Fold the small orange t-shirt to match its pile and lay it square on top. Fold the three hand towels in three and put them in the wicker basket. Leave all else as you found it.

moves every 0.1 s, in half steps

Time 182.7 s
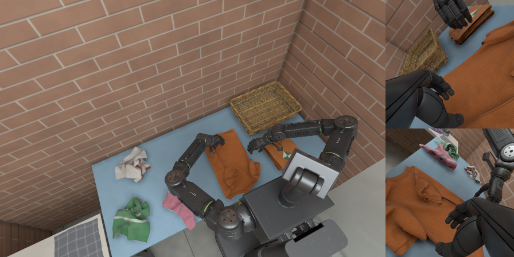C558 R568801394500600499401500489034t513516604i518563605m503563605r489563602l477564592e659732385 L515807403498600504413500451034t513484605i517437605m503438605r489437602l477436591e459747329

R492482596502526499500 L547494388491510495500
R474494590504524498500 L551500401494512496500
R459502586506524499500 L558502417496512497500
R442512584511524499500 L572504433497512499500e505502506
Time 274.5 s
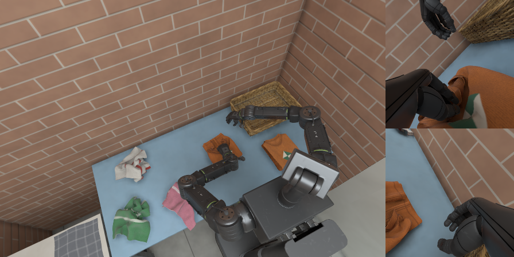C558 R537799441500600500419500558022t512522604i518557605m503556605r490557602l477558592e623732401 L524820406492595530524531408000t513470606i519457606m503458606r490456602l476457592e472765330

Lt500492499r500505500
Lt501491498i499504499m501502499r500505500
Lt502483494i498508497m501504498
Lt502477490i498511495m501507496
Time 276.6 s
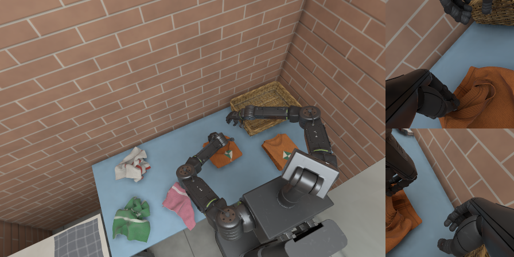C558 R537799441500600500419500558022t512522604i518557605m503556605r490557602l477558592e623732401 L510815418502600491532491406000t512462604i519462604m505458607r490462602l477460592e472753338

L450518548465488486500
L455528541469488486500
L463534533473488489500
L472536524479490492500
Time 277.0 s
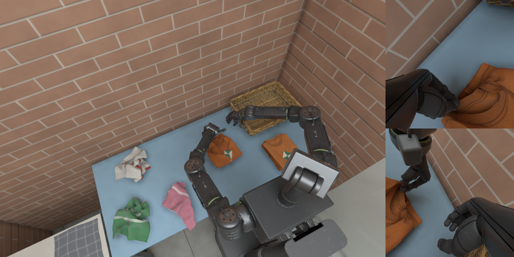C558 R537799441500600500419500558022t512522604i518557605m503556605r490557602l477558592e623732401 L503819425512596473537470412000t512462604i519462604m505458607r490462602l477460592e482751345

L481530516486492493500
L488520508
Lm499510495
hold
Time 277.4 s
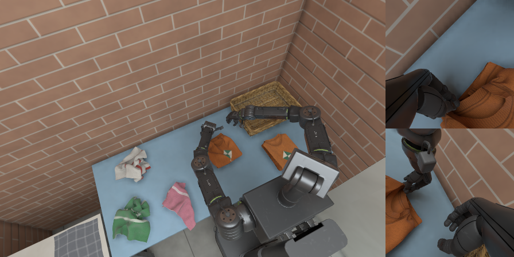C558 R537799441500600500418500558022t512522604i518557605m503556605r490557602l477558592e623732401 L501822427515594469538465414000t511461604i519463604m502458607r490462602l477460592e490752349

L498502496
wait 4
L500500496
hold
hold
hold
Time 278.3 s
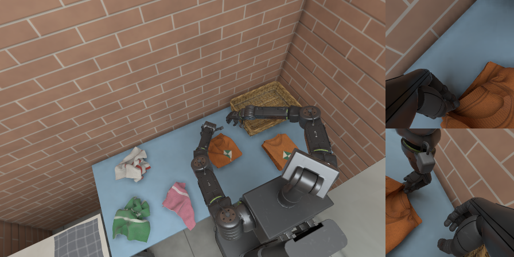C558 R537799441500600500418500558022t512522604i518557605m503556605r490557602l477558592e623732401 L501822427515594469538466414000t511460603i519463604m501458607r490462602l477460592e490752349

L496502500501500502500
L493504503502498504500
L490508507504498505500
L490508507
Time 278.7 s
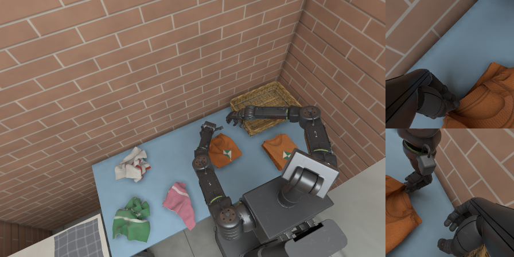C558 R537799441500600500419500558022t512522604i518557605m503556605r490557602l477558592e623732401 L500823428513595470540468414000t511460603i519463604m501458607r490462602l477460592e492752349

L493506503504500503500
L497502499503500501500
L499500498
hold
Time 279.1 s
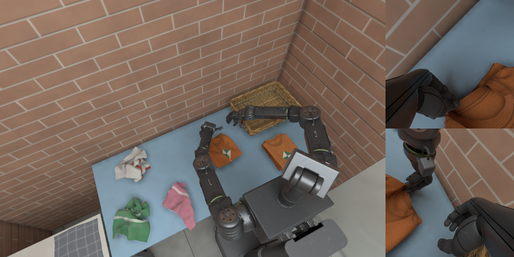C558 R537799441500600500418500558022t512522604i518557605m503556605r490557602l477558592e623732401 L499823429513595471540469414000t511460603i519463604m501458607r490462602l477460592e493752349

hold
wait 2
Lt504485493i498507497m503507496r500499500l500498500
Lt503497498i499499500m502500498r499493501l498492501
Lt502510501i500487502m501490500r499487500l499486500
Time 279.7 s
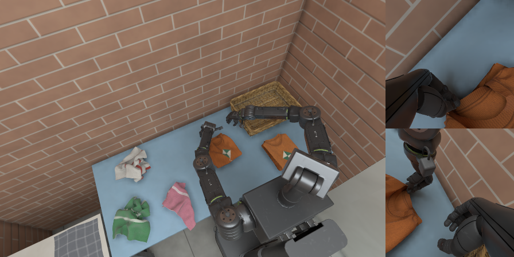C558 R537799441500600500419500558022t512522604i518557605m503556605r490557602l477558592e623732401 L499823429513595471540469414000t512460603i519462604m503456607r489458603l476456593e493752349

Lt501516502i499484502m501488499r500486500l500486500
Lt501518502i499486501m501488499
Lt501511501i499491500m501494499r501494500l501495499
Lt500503500
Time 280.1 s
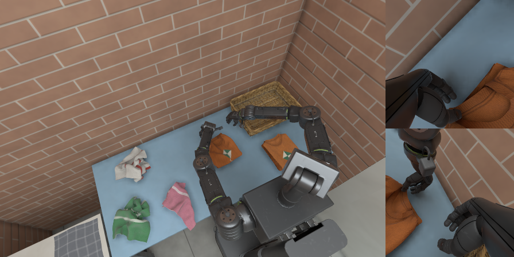C558 R537799441500600500419500558022t512522604i518557605m503556605r490557602l477558592e623732401 L499823429513595471540469414019t513477605i518446606m504444605r490446602l477444592e493752349

Lm500501500
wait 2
L493500508507502501500
L485496520513504505500
L476486520522510509500
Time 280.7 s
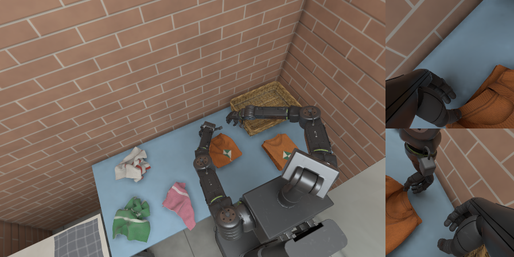C558 R537799441500600500419500558022t512522604i518557605m503556605r490557602l477558592e623732401 L498823431512596474539472412018t513476605i518445606m504445605r490445602l477444591e493752350

L473472508527518511500
L467454487529526511500e387482458
L468442469528530507500
L470444450521532503500
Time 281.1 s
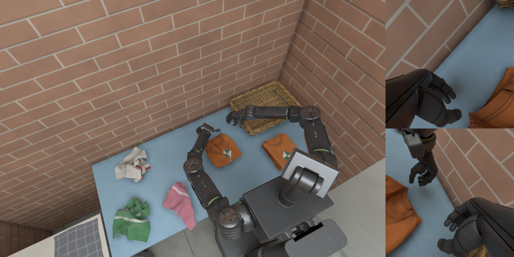C558 R537799441500600500418500558022t512522604i518557605m503556605r490557602l477558592e623732401 L493817432503599489529489405018t513476605i518445606m504445605r490445602l477444591e478750344

L477454438517532503500
L487466429513530500500
L493476424511526499500
L496486431506520499500
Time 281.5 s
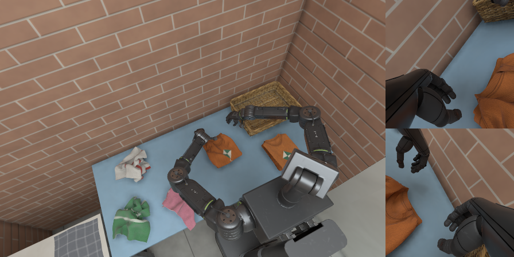C558 R537799441500600500418500558022t512522604i518557605m503556605r490557602l477558592e623732401 L490810421500600499512499401018t513476605i518445606m504445605r490445602l477444591e462747332

L500492443503516501500
L501498464500510500500
hold
L501502493
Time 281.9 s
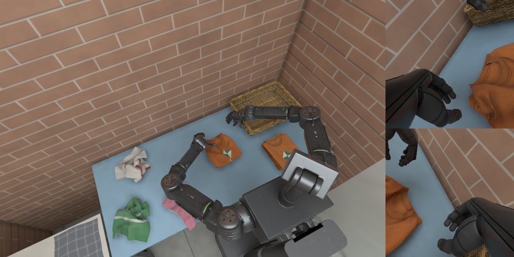C558 R537799441500600500419500558022t512522604i518557605m503556605r490557602l477558592e623732401 L490809414500600500505500400018t513476605i518445606m504445605r490445602l477444591e456747326

hold
hold
L505502496500492500500t500502500i500498500m500498500r500498500l500497500
L509504496500484500500t500505500i500495500m500495500r500495500l500495500
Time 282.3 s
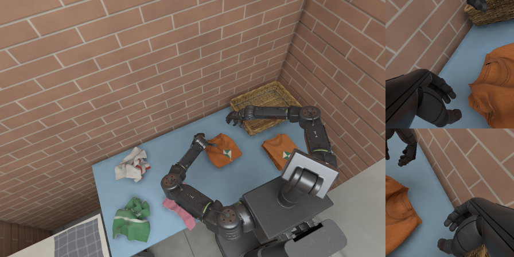C558 R537799441500600500418500558022t512522604i518557605m503556605r490557602l477558592e623732401 L490809414500600500507500400020t513477605i518445605m504445605r490444602l477442591e456747325

L515508495500474500500
L520512495500466500500
L522518494500460500500e522514518
L522524494502458499500
